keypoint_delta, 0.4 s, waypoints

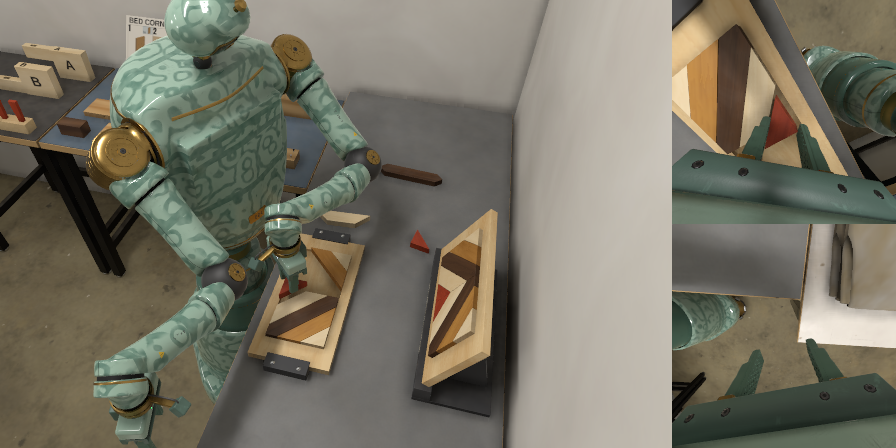R -341 970 395, -1 100 1, 5 1 -100, 60. L -111 998 765, 0 100 0, -51 0 86, 38. Base. Camera 1063, 0 72 69, 100 0 0

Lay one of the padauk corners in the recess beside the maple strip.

R500500500 L499502498502499495495500505 B500500500
